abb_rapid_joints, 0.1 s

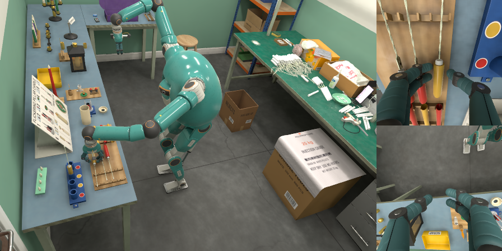R joints 21 131 -4 113 -58 81 116, 359 -429 285, -8 -12 -99, 6 99 -12, 26, tips 0 -22 145, 12 21 146, -12 21 146. L joints 81 51 -60 56 85 -80 -160, 619 299 31, 0 -10 -99, 100 1 0, 27, tips 0 23 145, 12 -21 147, -12 -22 147. Torso joints 435. Base. Camera 605 1335 1260, -33 -66 -67, -94 32 14
T_ROB_R: MoveAbsJ [21.2,130.8,-3.6,112.7,-57.6,81.1,116.5], vmax, fine, tool0;
T_ROB_R: g_MoveTo 25.6;
T_ROB_R: Set_thumb [0.0,-22.0,145.3];
T_ROB_R: Set_index [11.5,20.7,146.3];
T_ROB_R: Set_middle [-11.5,20.7,146.3];
T_ROB_L: MoveAbsJ [80.8,51.3,-60.1,56.0,84.9,-80.1,-159.8], vmax, fine, tool0;
T_ROB_L: g_MoveTo 27.2;
T_ROB_L: Set_thumb [0.0,23.0,145.3];
T_ROB_L: Set_index [11.5,-21.1,146.6];
T_ROB_L: Set_middle [-11.5,-21.6,146.8];
Set_torso [434.6];
Set_base [0.0,0.0,0.0];

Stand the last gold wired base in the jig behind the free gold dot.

T_ROB_R: g_MoveTo 25.9;
T_ROB_R: Set_thumb [0.0,-22.5,145.1];
T_ROB_R: Set_index [11.5,21.0,146.3];
T_ROB_R: Set_middle [-11.5,21.0,146.3];
T_ROB_L: MoveAbsJ [80.4,51.1,-60.1,55.7,84.7,-79.6,-160.0], vmax, fine, tool0;
T_ROB_L: g_MoveTo 27.3;
T_ROB_L: Set_thumb [0.0,23.1,145.2];
T_ROB_L: Set_index [11.5,-21.4,146.7];
T_ROB_L: Set_middle [-11.5,-21.2,146.3];
Set_base [-0.2,0.0,0.0];
